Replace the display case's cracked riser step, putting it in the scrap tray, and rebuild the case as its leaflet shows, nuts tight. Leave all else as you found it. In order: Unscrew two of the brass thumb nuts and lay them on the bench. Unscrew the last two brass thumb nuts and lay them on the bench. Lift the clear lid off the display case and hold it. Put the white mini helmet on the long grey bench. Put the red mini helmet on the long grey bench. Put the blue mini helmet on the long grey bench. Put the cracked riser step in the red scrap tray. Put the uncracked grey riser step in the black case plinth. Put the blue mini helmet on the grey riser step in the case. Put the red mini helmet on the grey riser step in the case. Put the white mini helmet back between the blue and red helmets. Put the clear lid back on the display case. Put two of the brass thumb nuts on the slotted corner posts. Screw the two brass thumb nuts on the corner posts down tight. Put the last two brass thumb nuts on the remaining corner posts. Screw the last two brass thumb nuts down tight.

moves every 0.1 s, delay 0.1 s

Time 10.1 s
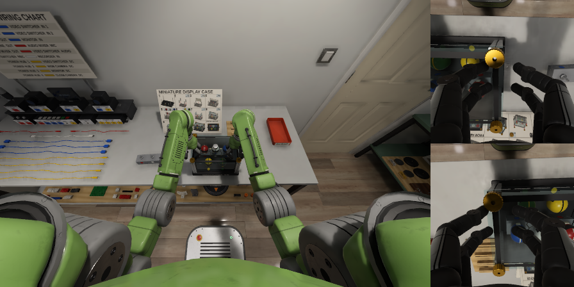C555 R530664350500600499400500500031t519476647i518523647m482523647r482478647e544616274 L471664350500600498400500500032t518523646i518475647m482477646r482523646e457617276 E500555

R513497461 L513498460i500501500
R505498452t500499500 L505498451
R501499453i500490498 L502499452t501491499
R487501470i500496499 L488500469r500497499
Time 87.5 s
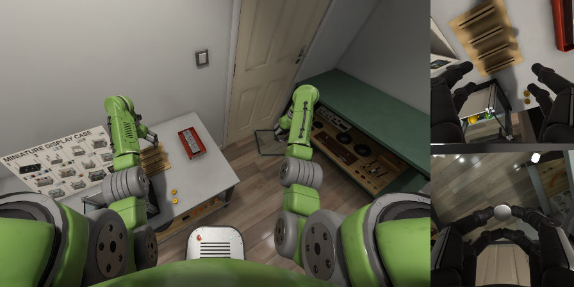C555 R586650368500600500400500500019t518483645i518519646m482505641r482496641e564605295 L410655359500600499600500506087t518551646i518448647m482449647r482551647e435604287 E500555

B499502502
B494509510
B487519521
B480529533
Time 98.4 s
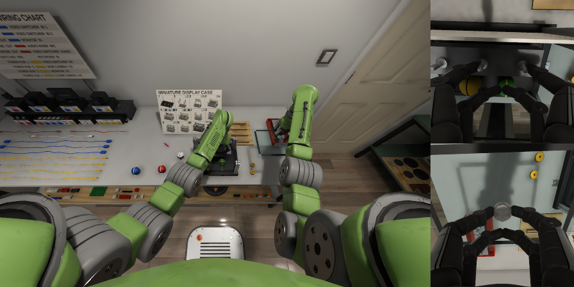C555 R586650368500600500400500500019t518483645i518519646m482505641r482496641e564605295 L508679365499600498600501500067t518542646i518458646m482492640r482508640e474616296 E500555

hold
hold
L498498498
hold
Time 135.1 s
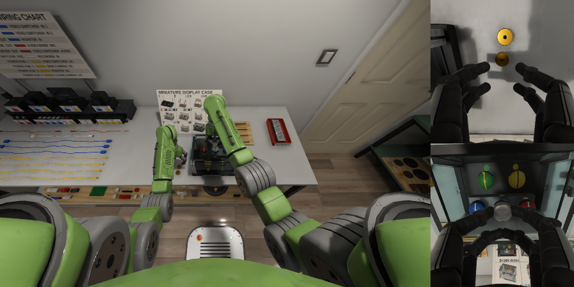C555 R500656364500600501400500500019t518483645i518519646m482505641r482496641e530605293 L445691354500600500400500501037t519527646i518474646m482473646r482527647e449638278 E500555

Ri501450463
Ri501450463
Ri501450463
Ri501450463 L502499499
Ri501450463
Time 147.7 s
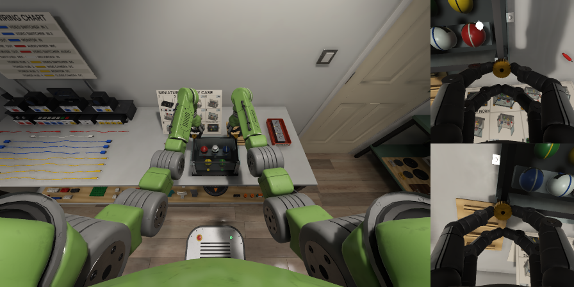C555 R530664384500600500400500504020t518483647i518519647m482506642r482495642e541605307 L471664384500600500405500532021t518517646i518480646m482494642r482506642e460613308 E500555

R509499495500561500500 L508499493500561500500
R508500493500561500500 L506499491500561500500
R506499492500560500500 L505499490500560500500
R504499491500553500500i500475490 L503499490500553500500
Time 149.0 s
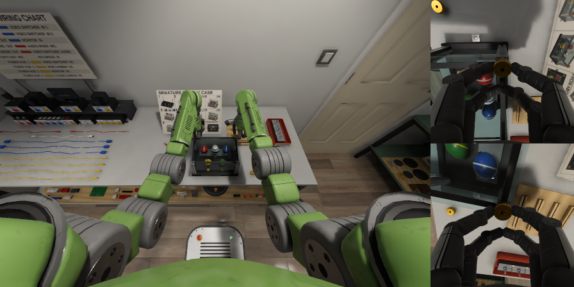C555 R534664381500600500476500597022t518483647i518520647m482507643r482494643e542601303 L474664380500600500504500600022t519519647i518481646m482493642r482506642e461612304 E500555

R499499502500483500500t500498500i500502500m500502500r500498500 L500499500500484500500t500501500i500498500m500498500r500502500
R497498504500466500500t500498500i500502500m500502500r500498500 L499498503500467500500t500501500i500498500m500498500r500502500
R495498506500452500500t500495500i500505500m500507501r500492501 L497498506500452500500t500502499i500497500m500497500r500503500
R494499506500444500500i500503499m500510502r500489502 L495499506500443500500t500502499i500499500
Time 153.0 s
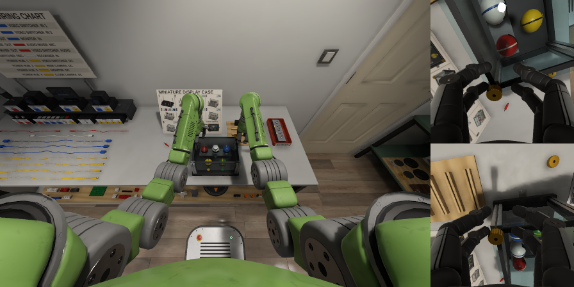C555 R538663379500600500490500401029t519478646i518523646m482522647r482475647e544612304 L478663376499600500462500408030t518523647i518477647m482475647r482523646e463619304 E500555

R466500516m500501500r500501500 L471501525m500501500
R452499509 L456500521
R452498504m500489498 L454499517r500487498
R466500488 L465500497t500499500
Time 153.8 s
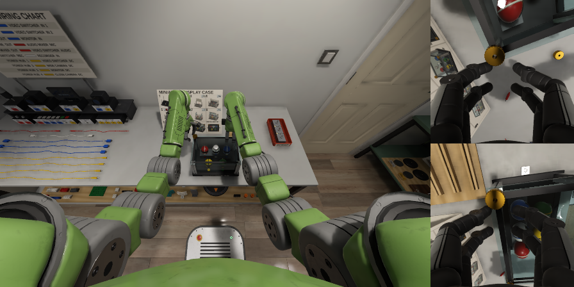C555 R525664377500600501490501400034t518472648i518522647m482523647r482477647e541614300 L464664378500600501462501408036t518522646i518470648m482477647r482523646e459621302 E500555

R549501493t501509498 L546500480i500512497
R533499509 L536498500
R514501522t500501500r500510498 L520500517i500502500m500511497
R487498524r500504499 L494498527i500500501m500504499
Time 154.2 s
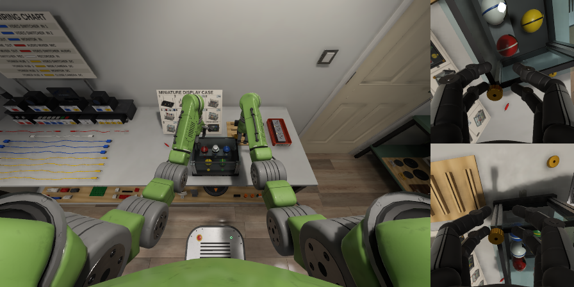C555 R538664379500600500490500401029t519478646i518523647m482523647r482475647e544613305 L478664376499600500462500408029t518523647i518478646m482475647r482523647e463619304 E500555

R466500516r500501500 L471501524
R452500509 L456500521
R452499504m500489498 L454499517r500487498
R466499488 L465500497r500493499
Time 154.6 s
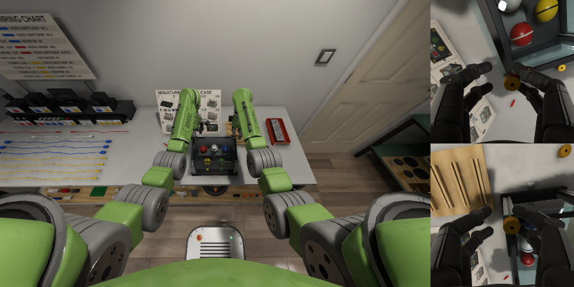C555 R526664385501600499490499400037t519477647i518531648m482525647r482477647e537609310 L468664386501600499462499408035t520528648i518477647m482477647r482526647e457615311 E500555

R486499475i500489498m500499500 L477499481t498490498r500498500
R514501474i500495499 L505501471
R535499481i500499500 L528498473t500499500r500501500
R547499488 L543498476i500502499
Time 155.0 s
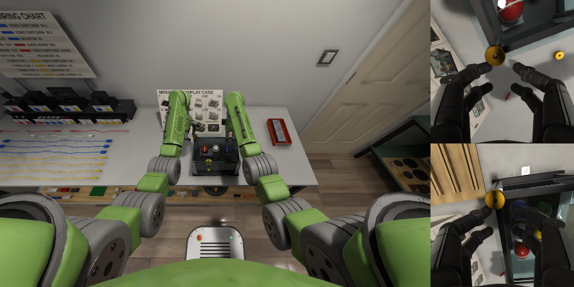C555 R525664377500600501490501400034t518473648i518522647m482523647r482477647e541614300 L464664378500600501462501408037t519522646i518470648m482477647r482522647e459621302 E500555

R549501492 L546499480t500501500i500512497
R533499509t500504499 L536498499i500508498
R514500523r500510498 L521500517i500502500m500511498
R487498525r500504499 L494499527
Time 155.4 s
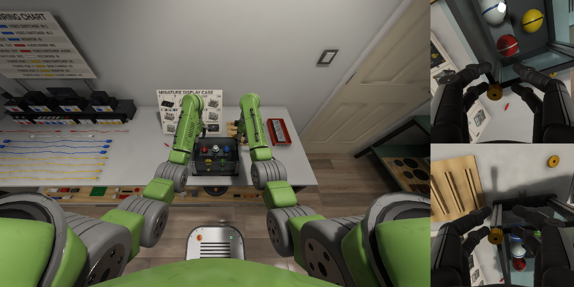C555 R538664379500600500490500401030t518477647i518523647m482523647r482475647e544613305 L478664376499600500461500408029t519523647i518478646m482475647r482523647e463619304 E500555

R466500515 L471501523m500501500
R456499499m500498499 L457500511i500499500
R458499490m500489498 L456499502r500488498
R474500490t500499500 L472500496
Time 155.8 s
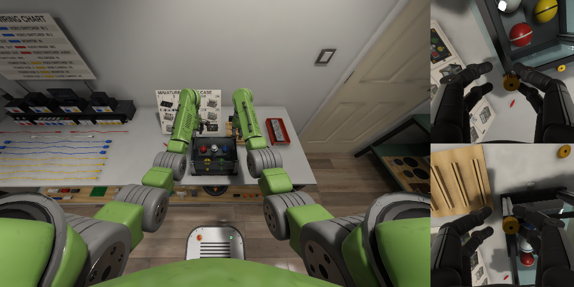C555 R527664383501600499490499400031t518478647i518525647m482525647r482477647e537610306 L468664383500600499462499408031t519525647i518477647m482477647r482526647e457617308 E500555

Rm500498500 Lt499498500r500498500
R501499497 Lt500499500
hold
Rm500501500
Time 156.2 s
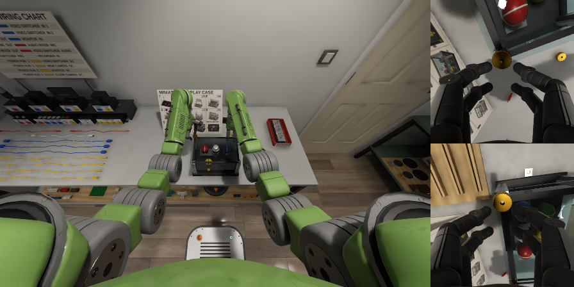C555 R523664381500600500490500401031t518477647i518524647m482522647r482477647e538611305 L464664383500600500461500408030t518523647i518477647m482477647r482523647e457618307 E500555

hold
R499499499
L498500499
L498499499
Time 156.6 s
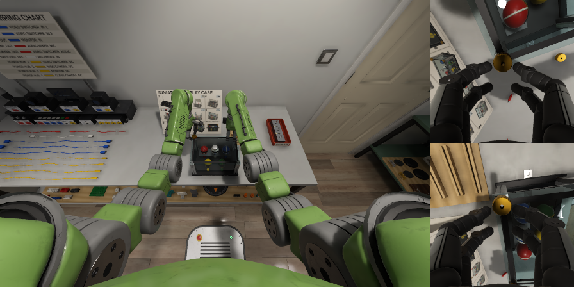C555 R523664381500600500490500401031t518477647i518523647m482523647r482477647e537611305 L463664383500600500461500408030t519523647i518477647m482477647r482523647e456618307 E500555

hold
hold
hold
hold
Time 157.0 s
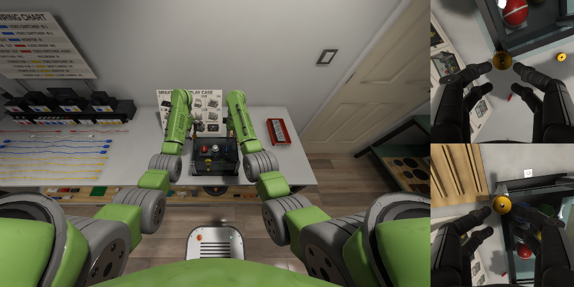C555 R523664381500600500490500401031t518477647i518523647m482523647r482477647e537611305 L463664383500600500461500408030t519523647i518477647m482477647r482523647e456618307 E500555

R495498492 L494499493
R494498485 L492499488
R510498484 L506499483
R531498488t500501500 L527499479
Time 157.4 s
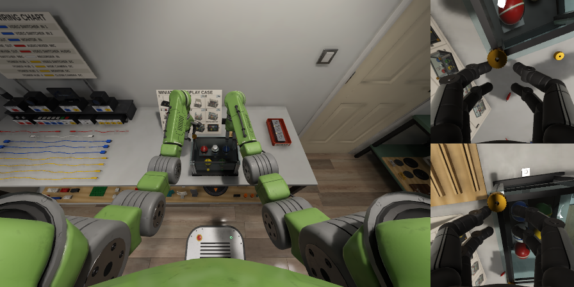C555 R522664377500600500490500401033t518475647i518523647m482523647r482477646e538613301 L461664380500600500462500408033t519523647i518474647m482477647r482523647e456620303 E500555

R546500490t501505499 L542500477i500507499
R548501492t501511498 L544499480i500514498
R534499509r500501500 L537498499i500509499
R516500523t500501500r500511498 L523500517i500502500m500513498
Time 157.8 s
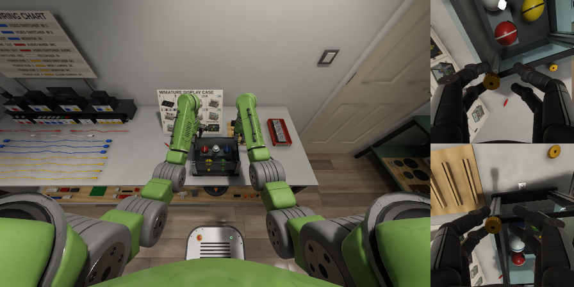C555 R538664375500600500490500400030t518478647i518523647m482523647r482470648e546614299 L476664373500600501462500408030t519523647i518478647m482468648r482523647e463622300 E500555

R488498525t500499500r500505499e493487528 L496498527i500499500m500506499e504485519
R466500516r500501500 L471500525m500502499e489484520
R452500508m500499500 L457500521i500498500
R452497506m500490498 L455499519m500499500r500489498
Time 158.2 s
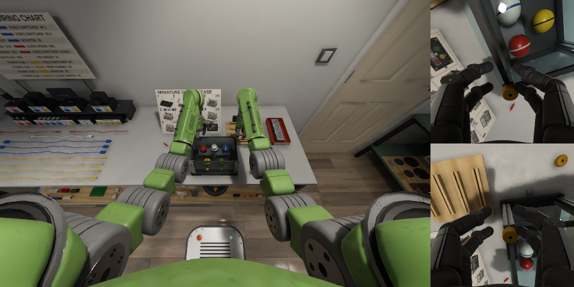C555 R530664384500600499490499400030t518477647i518523647m482531648r482477647e537609309 L471663384499600499462499408029t519523647i518478647m482478646r482533648e457615310 E500555

R476500494m500494499 L475501500r500493498
R500498487i500490498m500498500 L490499489t498491498r500498499
R510500487i500493498 L504500486t498492498
Ri500498499 L505498491t499498499
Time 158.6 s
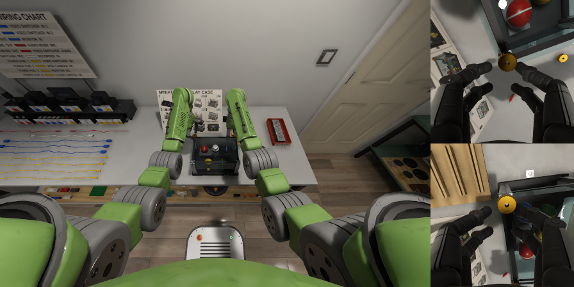C555 R525664381501600500490500401030t518477647i518524647m482522647r482477647e540611305 L466664382500600500461500408030t519523646i518477647m482477647r482522646e458618306 E500555

R503499496 Lt500501500
hold
hold
hold
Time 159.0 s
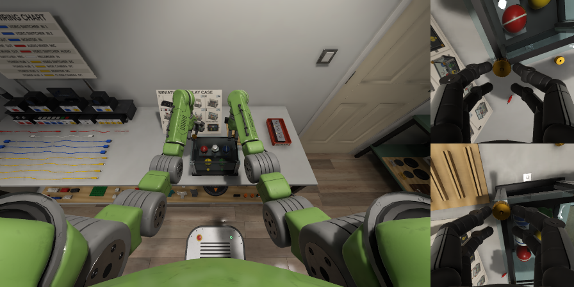C555 R525664380500600500490500401029t518477647i518522646m482523647r482477647e538611305 L465664382500600500461500408030t519523646i518477647m482477647r482522646e457618306 E500555

hold
L500499499
hold
hold
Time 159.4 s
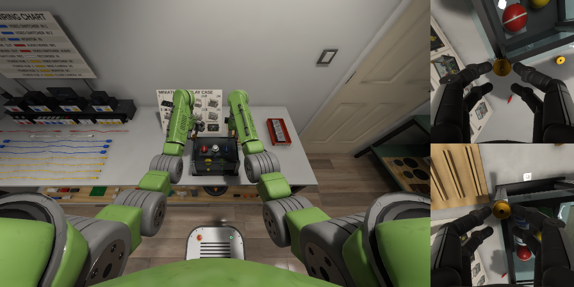C555 R525664380500600500490500401029t518477647i518522646m482523647r482477647e539611305 L466664382500600500461500408030t519523646i518477647m482477647r482522646e457618306 E500555

hold
hold
Rt500505500i500496501m500495500r500505500 Lt500496500i500505500m500505500r500496500
R500500499 L501500499500499500500
Rt500505500i500496500m500495500r500505500 Lt500496500i500505500m500505500
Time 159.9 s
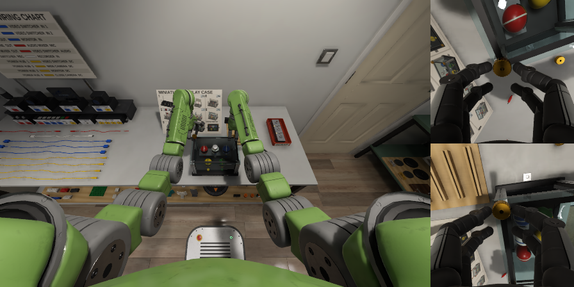C555 R525664380500600500490500401026t518479647i518521647m482520647r482479647e539611305 L466664382500600500461500408026t519521646i518479647m482479647r482521646e457618306 E500555

R501500499500500501500t500499500i500499500m500495500r500505500 L500499498500500500500t500501500i500501500m500505500r500496500
Rt500508497i500488496m500490496r500510496 Lr500496501
R500500499500502500500t500516494i500477491m500480491r500520491 L500499498500503500500i500500499
R500499500500513500500t500522490i500469485m500475486r500525486 L501499500500513500500t500492498i500513496m500509496r500492497
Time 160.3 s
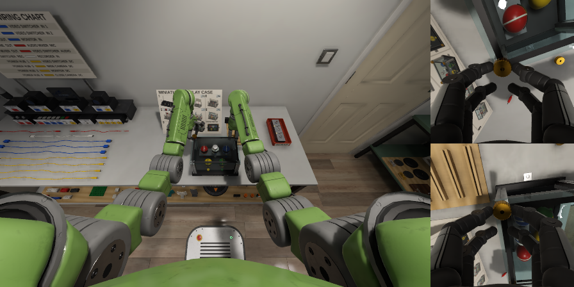C555 R525664381499600500490500401022t518481646i518519647m482511645r482488645e539611305 L466664382500600500462500408026t519521646i518480647m482485647r482516647e457618306 E500555

R501499502500526500500m500482491r500518491 L502499502500526500500t500484495i500524491m500519491r500482491
R502499504501537500500t500522491i500470486m500484492r500516492 L504499503500537500500t500480491i500532485m500525486r500475486
R503498504501542500500 L505499503500542500500m500518490r500482490
R504498503500541500500 L505498503500540500500t499485494i500523491m500510496r500490496
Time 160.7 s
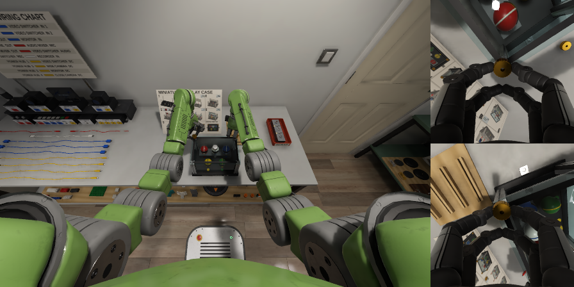C555 R526664382500600500452500412020t518482646i518518646m482505642r482494642e539609306 L467664383500600500428500430020t519518646i518482646m482496641r482506642e458616308 E500555

R504499502500534500500 L504498501500534499500t499484494i500524490
R502499501500520500500 L503498500500521499500t499482493i500526488m500513494r500487494
R501499499500508500500 Lt499480491i500529486m500516491r500484491
Lt499479491i500530485m500517490r500483490
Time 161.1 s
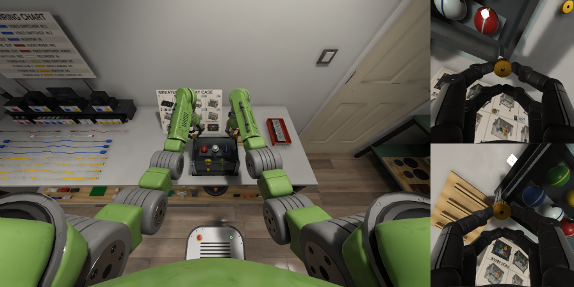C555 R527664383500600500422500438020t517482647i518518647m482505642r482494642e539607307 L468664384500600499407500463020t519519646i518482646m482496642r482507643e458614308 E500555

Lm500517491
Lr500483491
hold
hold
R501498497 L501498498
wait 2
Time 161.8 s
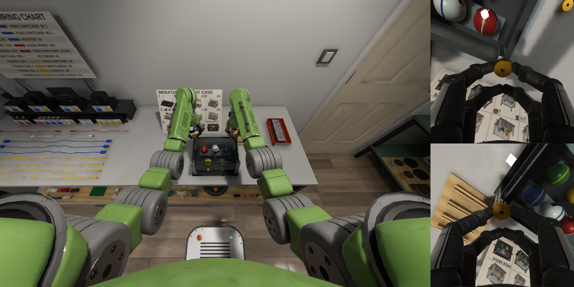C555 R527664383500600500422500438020t517482647i518518647m482505642r482494642e540607306 L468664384500600499407500463020t519518646i518482646m482496642r482506643e459614308 E500555

Rt501517493i499477490m500488494r500512494 Lt499484494i501523490m500513493r500487493
Rt500506498i500492497m500496498r500504498 Lt500495498i500508497m500504498r500495498
R501499498t500499500i500501500m500501500r500499500 Lt500501500i500499500m500499500r500501500
R501497498t500499500i500501500m500501500r500499500 L501497499t500501500m500499500r500501500
R501491498t500498500i500501500m500501500r500499500 L501490499t500501500i500498500m500499500r500502500
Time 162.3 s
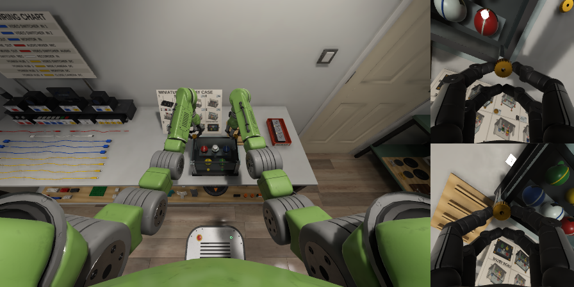C555 R527664383500600500421500438024t517480647i518520647m482507643r482493643e539607306 L469664384500600499407500463024t520521647i518481647m482494643r482508643e459614308 E500555

R501483498500501500500t500498500i500502500m500502500r500498500 L500482498501501500500t500501500i500498500m500498500r500502500
R504476494500503500500t501495500i500505500m500508501r500492501 L497476493501502500500t500504500i500494500m500492501r500508501
R508474488500505500500t501490500i500510500m500518503r500483503 L492474487500503500500t499510500i500490500m500481503r500517502
R516481476500510500500t501493499m500518503r500482503e508504484 L485481476499506500500t499508500m500481503r500517503e497497498
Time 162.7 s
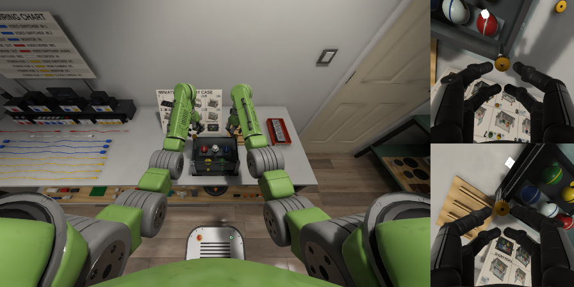C555 R529655381500600501419500441035t518474647i518525647m482515644r482485644e540604304 L467655382501600501406501465035t519526647i518475647m482486644r482516644e458613307 E500555

R525492465500516500500m500514502r500486502 L479492464499509501500t499504500m500485502r500513502
R534499454499522500500m500508501r500492501 L472500452500512501500m500492501
R539504446499526500500m500504501r500496501 L467504444500514500500m500496501
R541515444499527500500 L466515443499515500500
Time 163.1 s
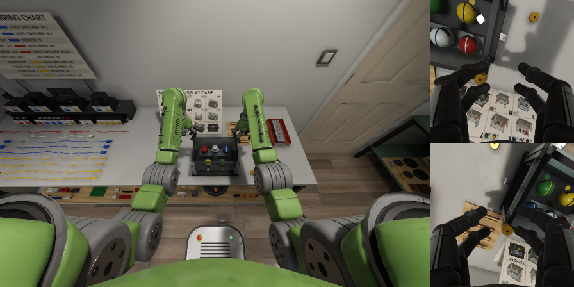C555 R541654364500600502406500467044t518470646i518530647m482529646r482471646e546611288 L457654365500600501402501481044t518530647i518470647m482471646r482529646e453619291 E500555

R538530447499525500500 L467530447498514500500m500499500r500501500
R531548458498520500500 L473548458498511501500m500499500
R523561469498515500500 L480561469498509501500
R514564482499509499500 L489565482499505501500
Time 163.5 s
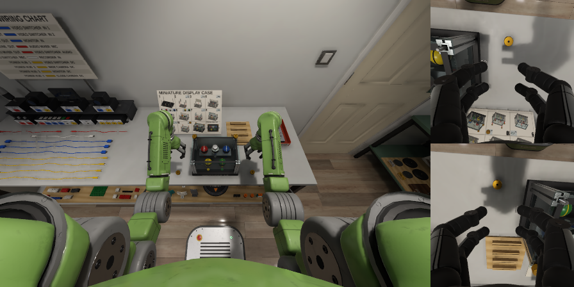C554 R554672348499600501400499496044t518470646i518530647m482529647r482470646e550622272 L445672348500600500400500498044t518530647i518470647m482470646r482529646e449632275 E500555

R508558491500505499500 L495558491500502500500
R503542496 L498542496
R501526497 L499526497
R500511498 L500510498
